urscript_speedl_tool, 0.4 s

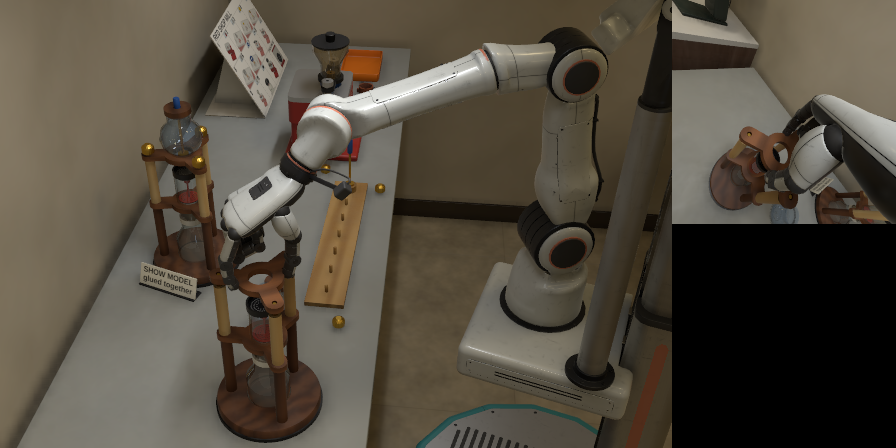R -138 919 1109, -1 100 -2, -94 -2 -34, 52, tips 22 16 177, 22 114 178, 9 64 89, -14 61 79, -31 59 72. Base. Camera 1244, 0 59 81, 100 1 0

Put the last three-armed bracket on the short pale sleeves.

speedl(in_tool([-0.001, 0.000, 0.025, 0.00, 0.00, 0.00]), a=5)
rq_move(186)
set_thumb([0.000, 0.000, 0.000])
set_index([0.000, 0.000, 0.000])
set_middle([0.000, 0.000, 0.000])
set_ring([0.000, 0.000, 0.000])
set_little([0.000, 0.000, 0.000])
set_base([0.000, 0.000, 0.000])
